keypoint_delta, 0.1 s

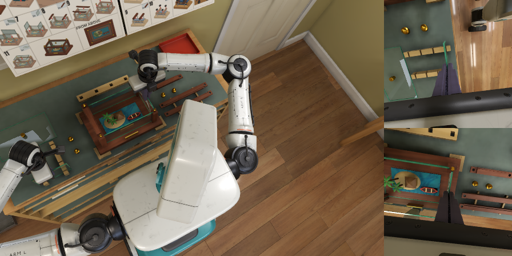R -4 1091 545, 0 100 0, 85 0 53, 2. L -332 1128 228, 0 100 0, 53 0 -85, 2. Base. Camera 1237, 16 92 35, 99 -17 0

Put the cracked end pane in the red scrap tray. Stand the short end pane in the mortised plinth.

R500477500504500502496500498 L500495500498500504502500496 B500500500
